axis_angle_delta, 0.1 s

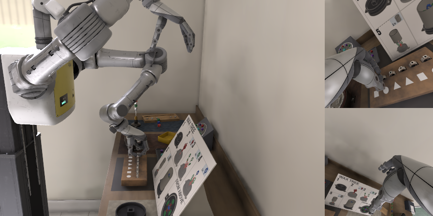R 557 -155 1358, 0 0 -100, 100 0 0, 104, tips 9 -10 133, 25 112 135, 7 113 135, -11 113 131. L 420 26 857, 3 0 -100, -97 -26 -3, 0, tips 18 -39 122, 19 -61 124, 7 -47 77, -11 -44 68. Base. Camera 585 -1156 1468, -5 95 -31, 100 6 2

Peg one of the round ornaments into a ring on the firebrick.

right thumb: 0.0 0.0 0.0
left position: 0.0 -0.1 -0.3; thumb: 0.0 -0.2 0.0; index: 0.1 0.2 -0.1; middle: 0.0 0.0 0.0; ring: 0.0 0.1 0.0
base: 0.0 0.0 0.0
